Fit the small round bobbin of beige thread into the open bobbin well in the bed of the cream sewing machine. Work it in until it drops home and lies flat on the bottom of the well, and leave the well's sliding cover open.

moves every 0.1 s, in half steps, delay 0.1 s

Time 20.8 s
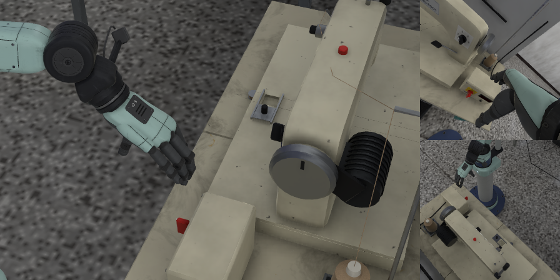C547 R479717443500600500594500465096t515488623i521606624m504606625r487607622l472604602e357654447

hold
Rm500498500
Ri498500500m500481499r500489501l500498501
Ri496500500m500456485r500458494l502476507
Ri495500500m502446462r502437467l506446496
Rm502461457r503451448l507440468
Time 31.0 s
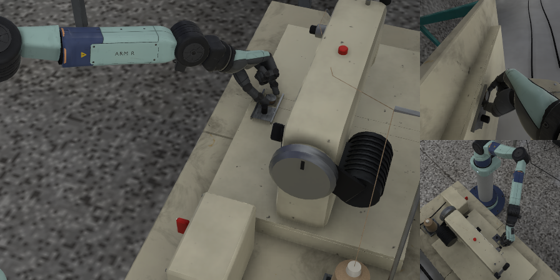C547 R533767535557572459558500582017t515526624i515572625m506544569r490542561l478540555e400710505

Rt500487501m500500505r500500502
R499496497t500486501r500500502l500500502
R497486496t500486501m500500502r500500502
R496464495t500485501i500499500r500500502
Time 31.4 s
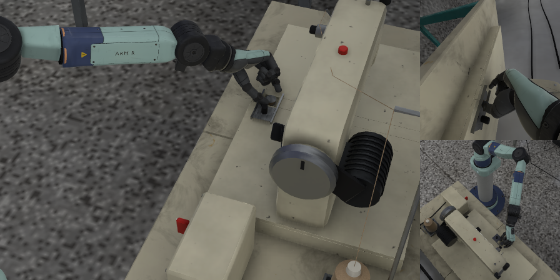C547 R533767535557572460558500582021t515525623i515577625m506544573r490542563l478540557e400710505

R493438496t499484501i500497500
R478422491t500496501i500496500r500499501l501499501
R450414478t500507500
R429424467t500509500r500499501
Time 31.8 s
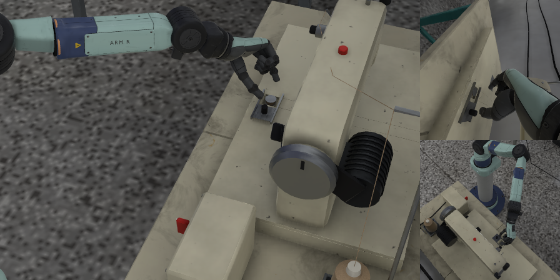C547 R529754533557572459558500582030t515513625i515574625m506544574r490541565l479540559e395702503

R425438463t500507500r500499501l500499501
R436456467
R455470474
R473482483
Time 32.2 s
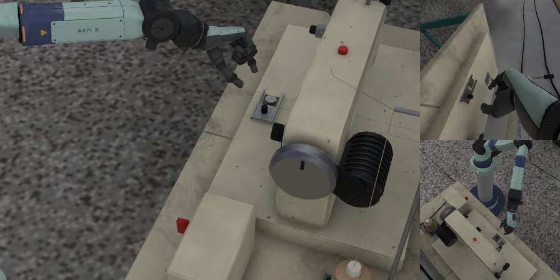C547 R518745527557572460558500582024t515520625i515574625m506544574r490540566l478539560e383692499

R486492493
R493496496
hold
hold
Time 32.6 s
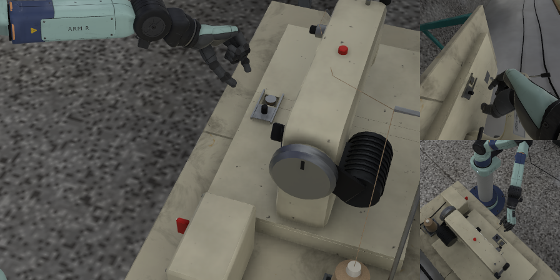C547 R516744526557572459558500581023t515520625i515574625m506544574r490540566l478539560e381691499

hold
hold
hold
hold
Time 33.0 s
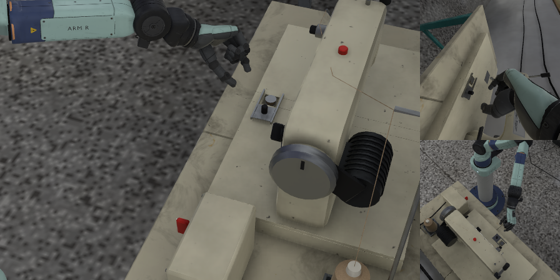C547 R516744526557572459558501581023t515520625i515574625m506544574r490540566l478539560e381691499

hold
hold
hold
hold
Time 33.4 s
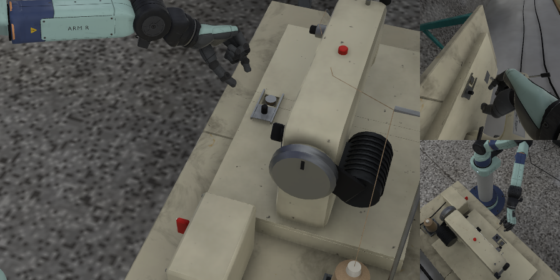C547 R516744526557572459558501581023t515520625i515574625m506544574r490540566l478539560e381691499

done
